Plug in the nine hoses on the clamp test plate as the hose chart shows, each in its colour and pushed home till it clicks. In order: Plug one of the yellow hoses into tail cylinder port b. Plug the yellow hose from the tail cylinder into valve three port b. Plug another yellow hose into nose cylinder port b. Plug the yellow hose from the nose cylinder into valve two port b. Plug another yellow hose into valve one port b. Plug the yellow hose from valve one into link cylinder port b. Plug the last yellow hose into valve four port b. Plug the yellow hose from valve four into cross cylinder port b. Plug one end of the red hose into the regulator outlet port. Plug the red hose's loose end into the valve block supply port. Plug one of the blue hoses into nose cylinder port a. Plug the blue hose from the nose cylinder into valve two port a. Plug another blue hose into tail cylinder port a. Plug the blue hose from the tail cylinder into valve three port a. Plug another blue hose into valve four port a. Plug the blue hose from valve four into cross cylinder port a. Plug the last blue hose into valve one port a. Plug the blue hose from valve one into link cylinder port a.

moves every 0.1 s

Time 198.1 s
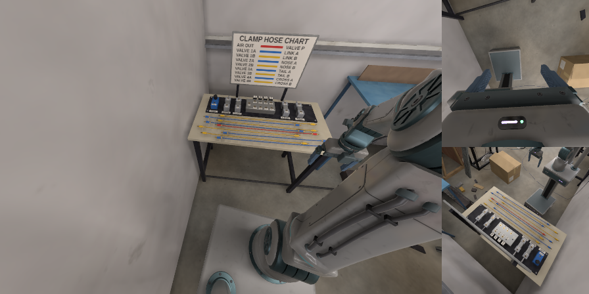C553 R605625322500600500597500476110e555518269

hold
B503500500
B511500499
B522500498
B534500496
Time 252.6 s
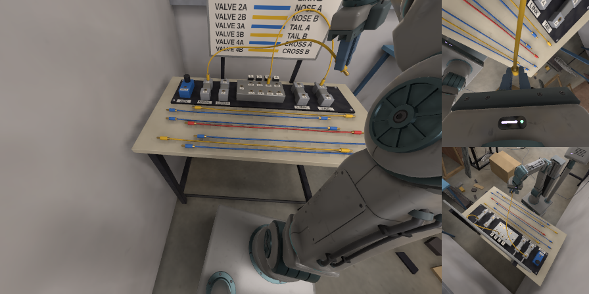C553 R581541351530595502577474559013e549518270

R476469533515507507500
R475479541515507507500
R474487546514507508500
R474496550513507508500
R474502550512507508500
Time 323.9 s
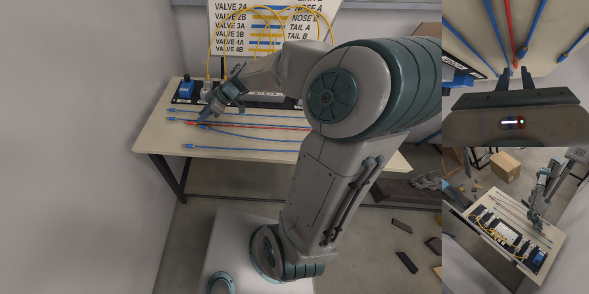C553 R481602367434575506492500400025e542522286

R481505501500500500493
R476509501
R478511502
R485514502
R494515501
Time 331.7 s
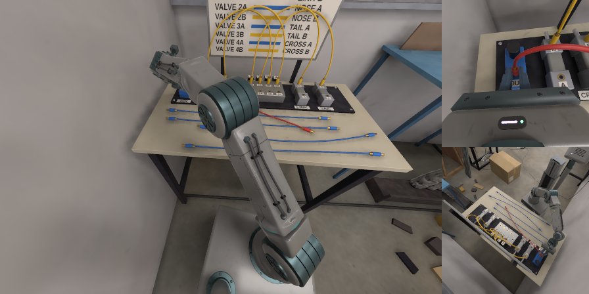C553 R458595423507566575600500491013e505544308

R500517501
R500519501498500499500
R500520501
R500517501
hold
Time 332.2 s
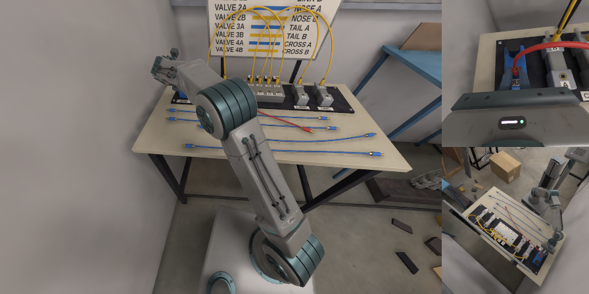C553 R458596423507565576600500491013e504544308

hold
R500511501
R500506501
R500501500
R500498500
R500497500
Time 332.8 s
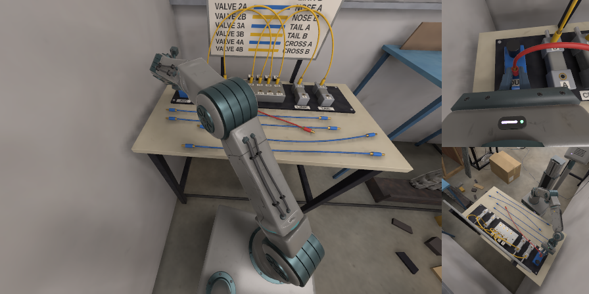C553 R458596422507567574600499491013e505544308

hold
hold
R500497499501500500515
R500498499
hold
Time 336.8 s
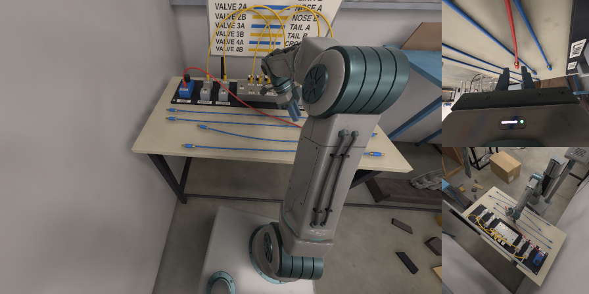C553 R582601363556575464555499584025e549529301

R502503499
R501502500499500500500
hold
hold
hold
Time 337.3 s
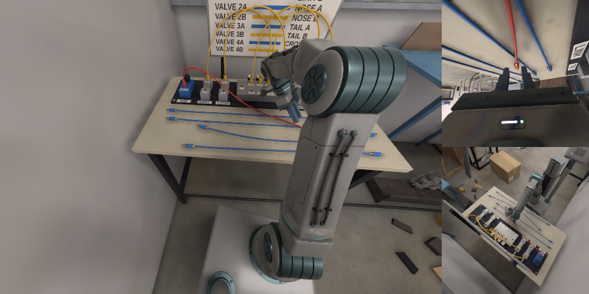C553 R582602363556574464554500584025e549529302

hold
R510501494500500500496
R521503488500499500493
R527506484
R527510485
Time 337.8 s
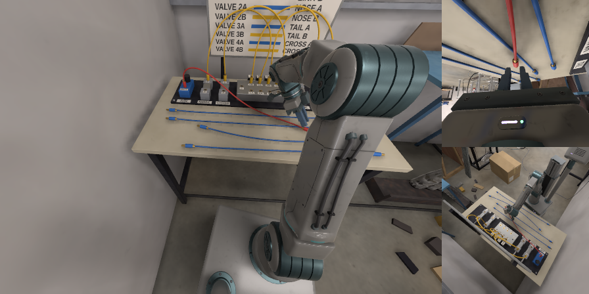C553 R591604358557574464553500585018e551527299

R518514490
R507516495
R499511496
R497505494
R497503496
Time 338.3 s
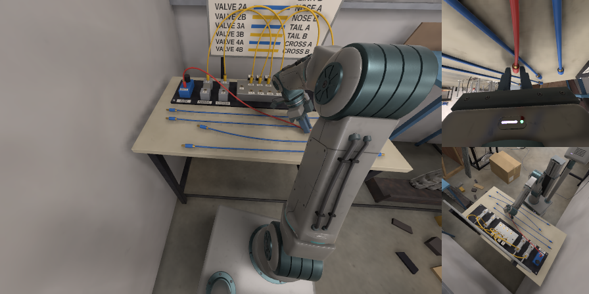C553 R593609355557574464553500585018e552527298

R499505499
R500505500
R500503500
R500503500500499500482
hold
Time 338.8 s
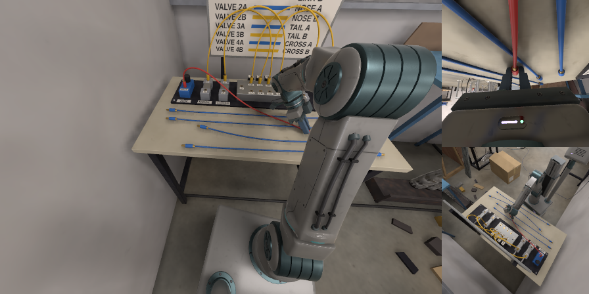C553 R593610355557574465553500585014e552527298

hold
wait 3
R499491500502501501500
R496477500503502502500
R489461500507504504500
R484454502510505505500
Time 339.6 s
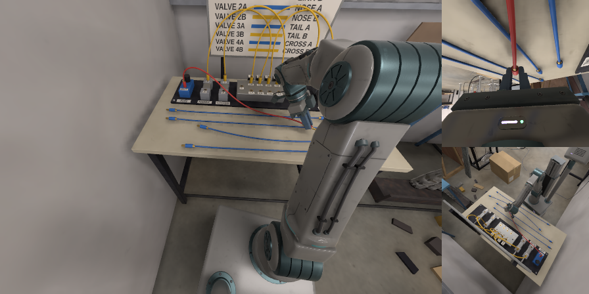C553 R592604355555576466555498584014e551524293

R481449502512506505500
R481449502512507506500
R481448502512506506500
R481448502513506506500
R481449502513506506500
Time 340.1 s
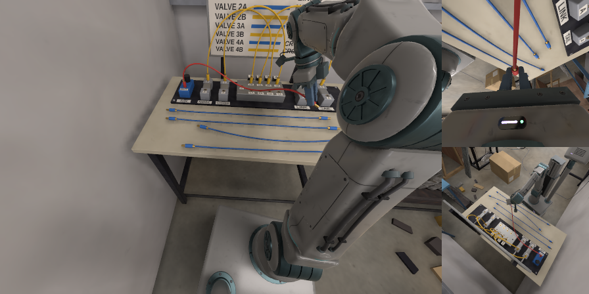C553 R581573356542589481565484574013e549520280

R481449502513506506500
R481449504514506506500
R479449506515506506500
R477452510515506507500
R474457516515507507500
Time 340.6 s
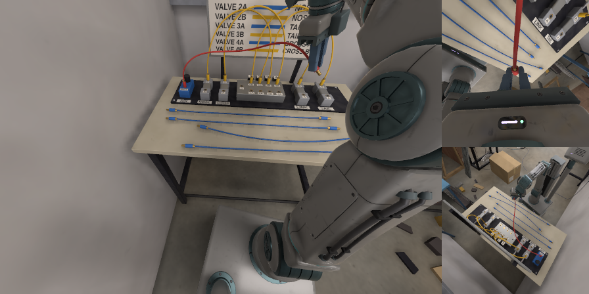C553 R569546359530595502576474560013e548519275

R470464524515507508500
R466471530515507508500
R464481536514508508500
R463489541513508508500
R463497544512507508500
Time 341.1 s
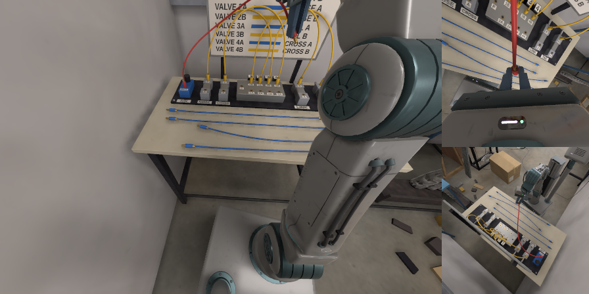C553 R551531376519595524587473541013e546522287

R464502544512507508500
R466507544511508508500
R468511544511508508500
R472520545512508508500
R478527542512508508500
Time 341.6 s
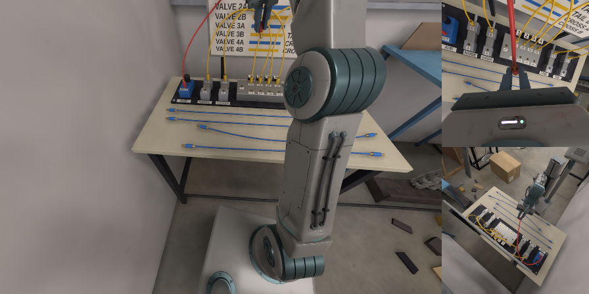C553 R533536400510590541595479523013e541528301

R485536538512508507500
R491543533512508507500
R496547526512508507500
R501550521512507506500
R502552519511506505500
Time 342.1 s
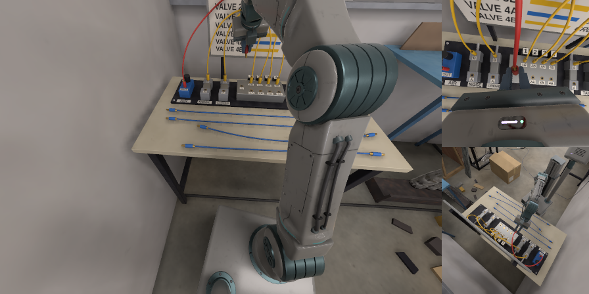C553 R529559417506581559599488505013e541526297

R503553517511507505500
R503553514511507506500
R502549510511506505500
R502538506508504504500
R501526502505503502500
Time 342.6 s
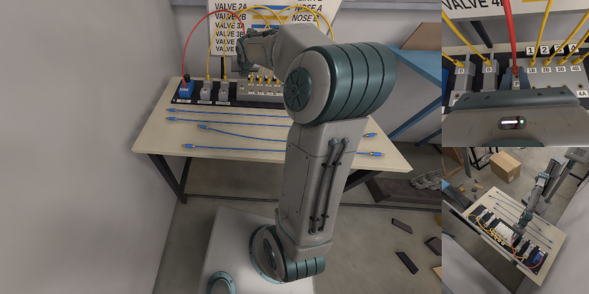C553 R529585424506569572600498493013e539526296

R502514500503502501500
R500507500
hold
R500501499500500500500
hold
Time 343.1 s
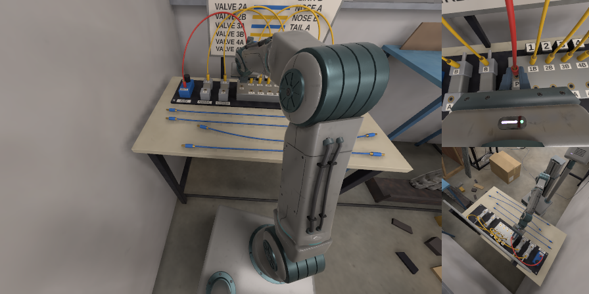C553 R529589424507567574600500491013e538526297

hold
hold
R501505501
R501510501
R501511500
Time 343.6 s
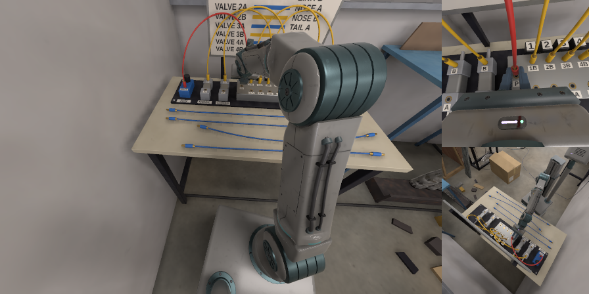C553 R530591424507567574600500491013e537527297

R500508500
R501507500
R501507500
R501505500
hold
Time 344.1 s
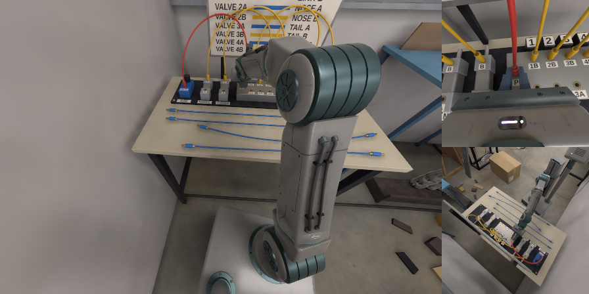C553 R530594424507567574600500491013e537527298

hold
R501508501
R501513501
R501516501
R501517501
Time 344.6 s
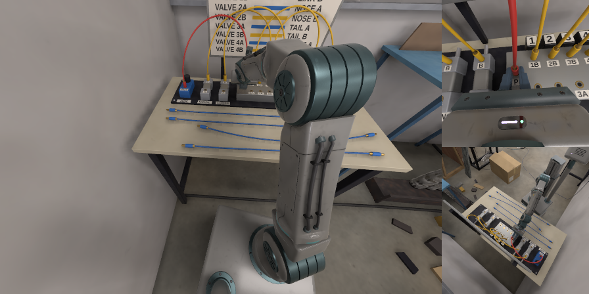C553 R530596424506565575600500491013e536527299

R501519502
R501520502
hold
hold
R501512501
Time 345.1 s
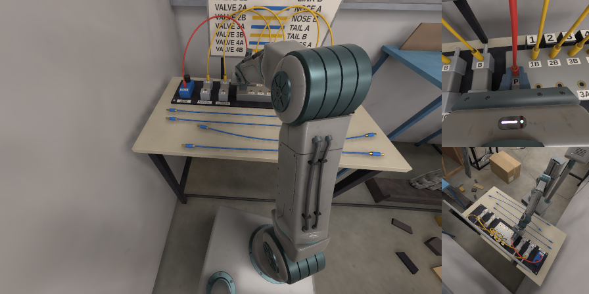C553 R530597424506565576600500491013e535528299

R501506501
R501502501
R500498500
hold
R500497500
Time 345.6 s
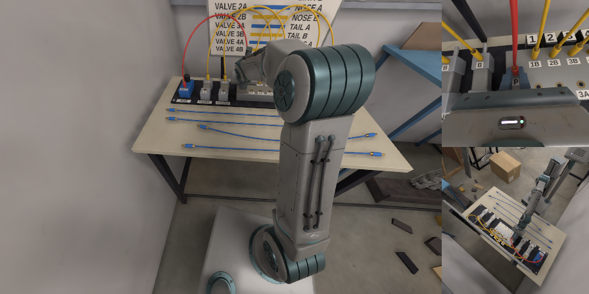C553 R530597424507567574600500491013e536528299

hold
hold
R500498500501500500515
hold
R500501499
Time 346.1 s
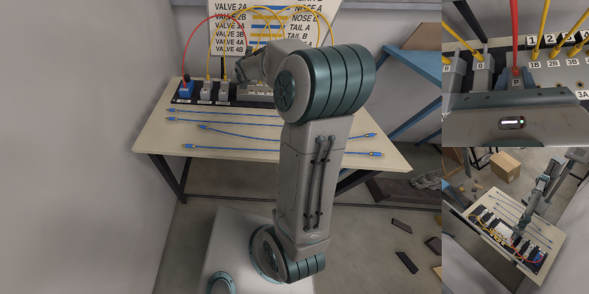C553 R530596424507567574600500491028e536528299

hold
R500497495
R499489487
R499482481499501501500
R498478479497503504500
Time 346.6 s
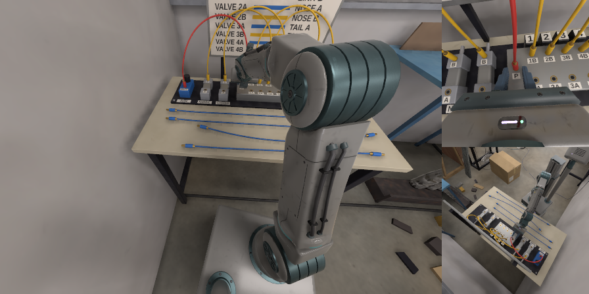C553 R529591418507568573599501490028e537525294

R498477478494506507500
R498476476492509509500
R495478477490510511500
R492482480489510512500
R487486483489511511500
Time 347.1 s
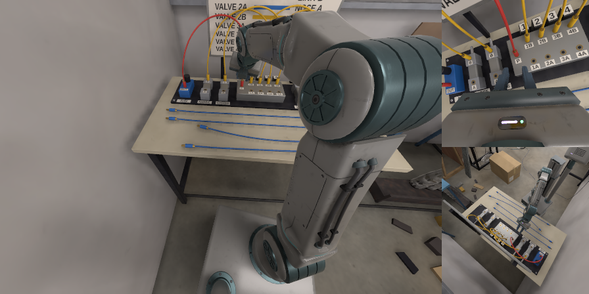C553 R526580406504580560594516472028e540522286

R481489485490511511500
R474493487490510512500
R468496489490510512500
R463499490490511511497
R462500491489511511500
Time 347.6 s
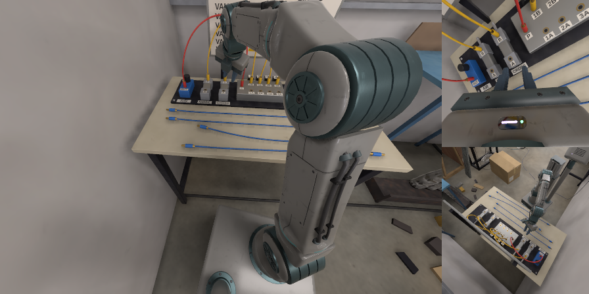C553 R510577400497590545581528449028e537523289

R462502492489510512500
R463502493490510512500
R463502493491510512500
R464502494490510512500
R463502494490510511500
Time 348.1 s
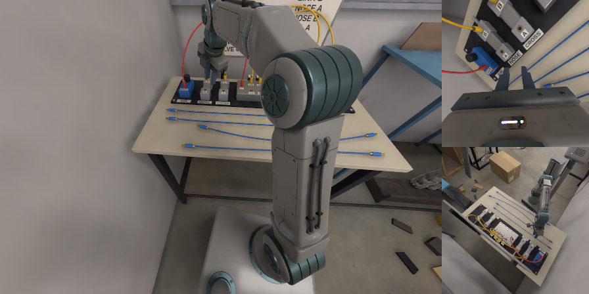C553 R490578397484594529563533429025e531527297

R463502493490510511500
R463501493490511512500
R464501493490511512500
R464502493490510512500
R465503494490510512500
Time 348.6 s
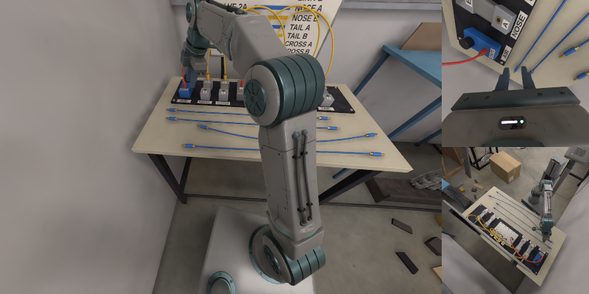C553 R470579393468593516540529413025e526532303

R467505495490510512500
R469508494490510512500
R474511495490511512500
R479515496490511511500
R483519497490510511500
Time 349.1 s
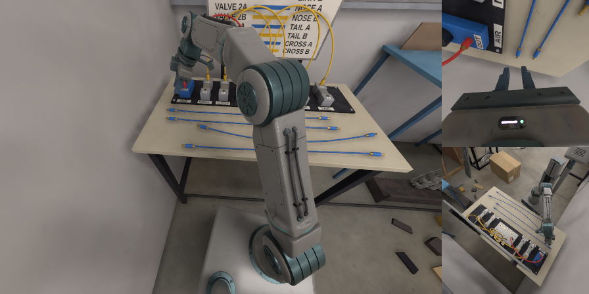C553 R456585390451587507516517403025e524535307

R487523498490510512500
R491527499490511512500
R495529499491510511500
R497526499493508509500
R500519500495506507500
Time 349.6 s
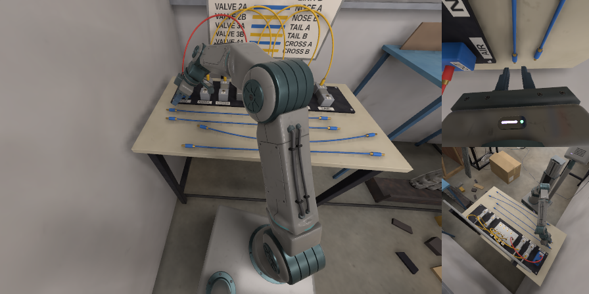C553 R452599390436576504497503400025e527536310

R500511500497504504500
R500505500498502502500
R500502500
hold
hold
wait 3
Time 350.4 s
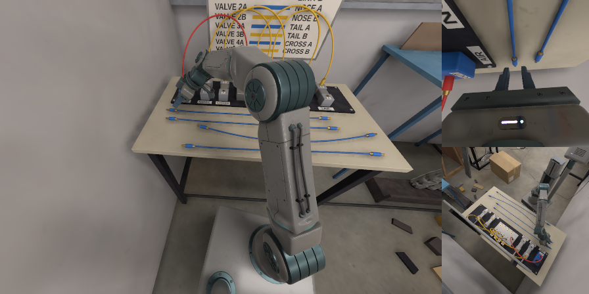C553 R452602390433575504494500400025e528537311

R506500499500501500500
R511500499500502500500
R511499499500502500500
R507500499
R504500499500501500500
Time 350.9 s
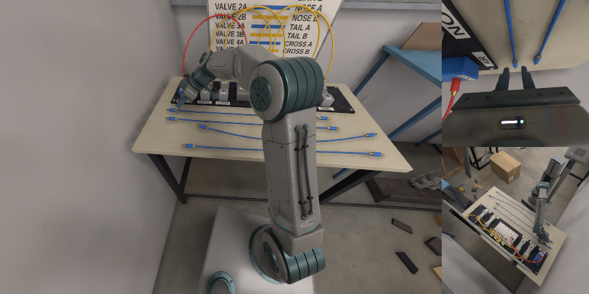C553 R456602389434575506492500400025e530535309

R503500500
hold
hold
hold
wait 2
R493501500
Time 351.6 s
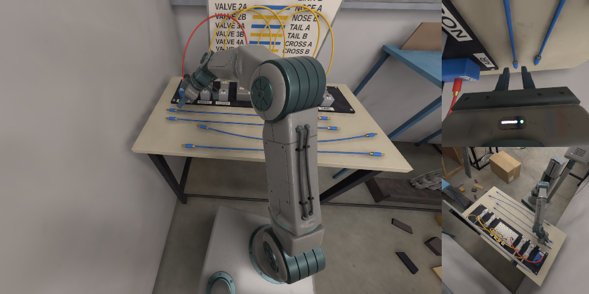C553 R456602389434575506491500400025e530535309

R484503501
R478506502
R477508502
R484512501
R492515501500500500495
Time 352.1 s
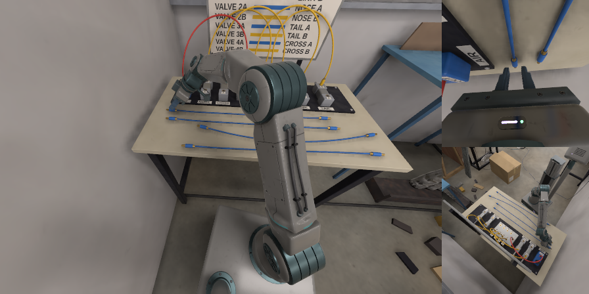C553 R447606390434575506491500400025e525538312

R498516501
R500514500
R501508500
hold
hold
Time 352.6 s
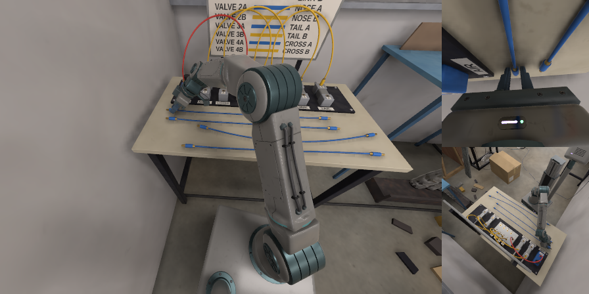C553 R446611391433574506491500400020e525540314

R501503500500500500497
hold
hold
R500503501499500499483
hold
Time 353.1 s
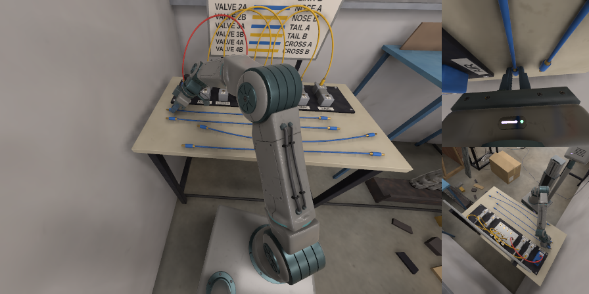C553 R446611391433574506491500400013e525540314

hold
R500503500500500500500
hold
hold
R500494500500499499500
R501485500502498497500
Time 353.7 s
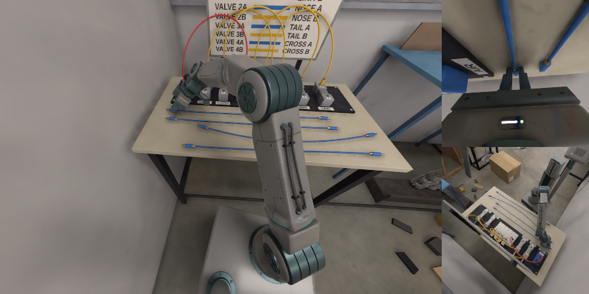C553 R446610390434575506492500400013e525540313

R502477500505495494500
R502475501508492491500
R502476502509490489500
R503476501509490488500
R503476501509490489500
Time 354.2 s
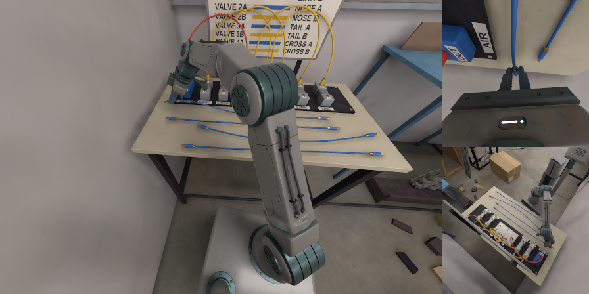C553 R447599391444583507505512401013e521538310

R503475502510489489500
R504477502510489489500
R505479502510490488500
R507481503509490488500
R508483504509490489500
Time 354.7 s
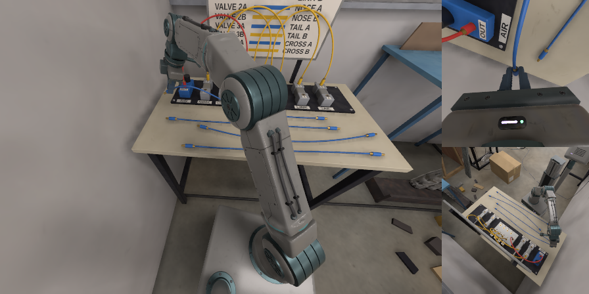C553 R450585392463592514531527409013e516539309

R510485506509490489500
R512486506510489489500
R513489506510489489500
R515490507510490489500
R517491508510490488500
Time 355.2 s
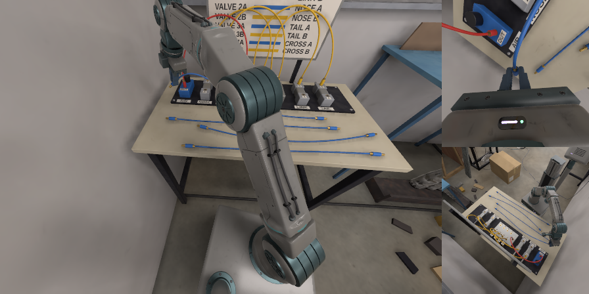C553 R456578396478594525554533423013e514539307

R519493509509490488500
R520495510509490489500
R522497511510490489500
R524499511510490488500
R523499511510489488500
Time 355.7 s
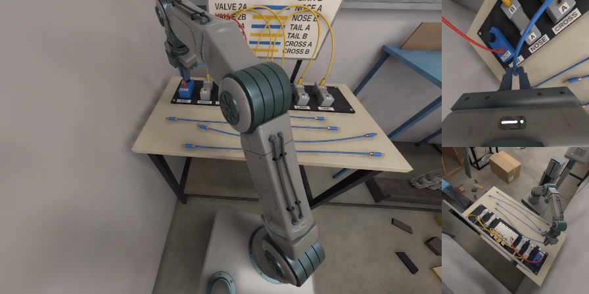C553 R468576401492592539575531441013e516535303

R524500512509489489500
R526500513510490489500
R525502514510490489500
R521503513510490489500
R516506512510490489500
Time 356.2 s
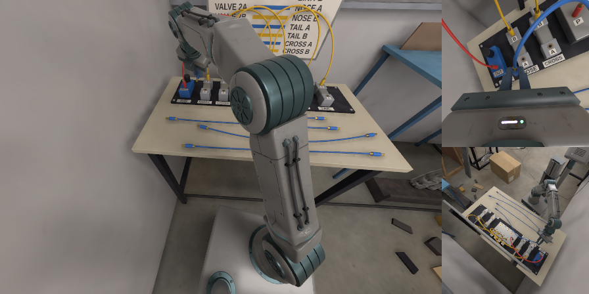C553 R479576407501585553589524461013e520531299

R511508511510490488500
R507512512509490488500
R504515513509490489500
R503517511509490490500
R501517507509491491500
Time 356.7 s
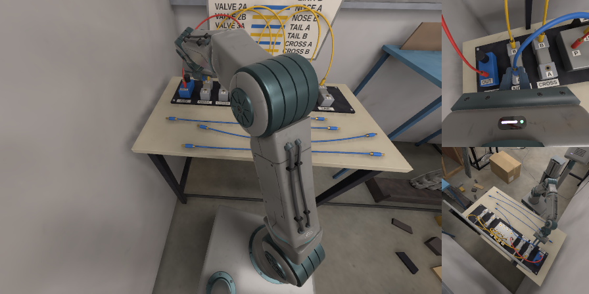C553 R484584414506573569598507483013e520530296

R500512504507494493500
R500507501504496495500
R500504500
R500501500501499499500
hold
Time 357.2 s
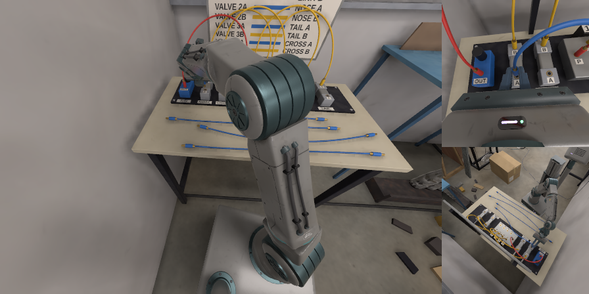C553 R484588415507567574600500491013e518530295

R501500500
R501500500
hold
hold
R501505500
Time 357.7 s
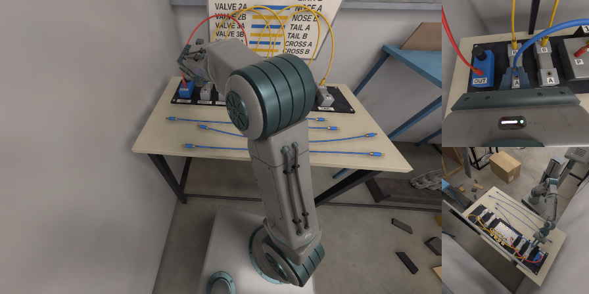C553 R484588415507567574600500491013e518530295

R502509501
R501510501
R500508500
R500508500
R500507500
